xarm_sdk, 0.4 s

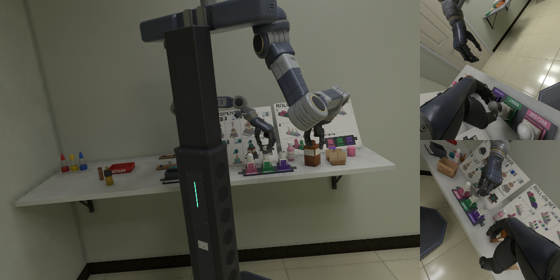R 304 -275 141, 0 0 -100, 49 87 0, 49, tips 15 15 124, 24 79 126, 7 79 125, -10 40 66, -22 39 59. L 300 -44 120, 0 0 -100, -12 99 0, 18, tips 15 -29 124, 24 -62 125, 6 -63 125, -10 -43 56, -22 -41 51. Base. Camera -987 -716 532, 77 59 -24, 58 -80 -12
right.set_servo_cartesian([304.1, -275.1, 140.9, 179.9, 0.0, 150.6])
right.set_gripper_position(437)
right.move_thumb(14.9, 14.6, 124.3)
right.move_index(23.9, 78.5, 125.8)
right.move_middle(6.7, 79.2, 125.5)
right.move_ring(-9.8, 40.0, 65.9)
right.move_little(-21.5, 39.4, 59.4)
left.set_servo_cartesian([300.0, -44.0, 120.0, 179.7, 0.0, -172.9])
left.set_gripper_position(160)
left.move_thumb(14.5, -29.3, 123.8)
left.move_index(23.7, -62.2, 125.3)
left.move_middle(5.7, -62.5, 124.7)
left.move_ring(-10.4, -42.9, 56.2)
left.move_little(-21.8, -41.4, 51.1)
base.move(0.0, 0.0, 0.0)

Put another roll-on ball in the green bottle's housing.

right.set_servo_cartesian([304.3, -274.9, 140.9, 179.9, 0.0, 150.6])
right.move_thumb(14.9, 14.7, 124.3)
right.move_index(23.9, 78.3, 125.8)
right.move_middle(6.6, 79.3, 125.5)
right.move_ring(-9.8, 40.1, 65.4)
right.move_little(-21.3, 39.4, 59.5)
left.set_servo_cartesian([300.0, -45.3, 116.1, 179.9, 0.0, -172.9])
left.set_gripper_position(31)
left.move_thumb(15.3, -39.3, 121.0)
left.move_index(22.7, -56.6, 123.6)
left.move_middle(5.6, -58.2, 123.0)
left.move_ring(-10.7, -42.5, 55.6)
left.move_little(-21.4, -41.4, 51.1)
